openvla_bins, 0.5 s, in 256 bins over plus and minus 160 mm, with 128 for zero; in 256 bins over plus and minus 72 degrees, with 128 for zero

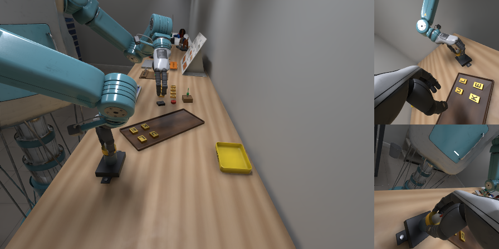R -222 64 513, -9 84 53, -58 -48 66, 31, tips 15 24 124, 22 70 125, 4 70 125. L -100 -127 656, -9 84 53, -25 -54 81, 33, tips 15 -22 125, 21 -70 125, 4 -71 125. Base. Camera 423, 9 -84 -53

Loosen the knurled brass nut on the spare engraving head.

128 128 128 132 93 106 84 128 113 132 128 138 131 127 134 130 128 128 128 128 128 128 88 128 128 128 128 128 128 128 128 128 128 128 128
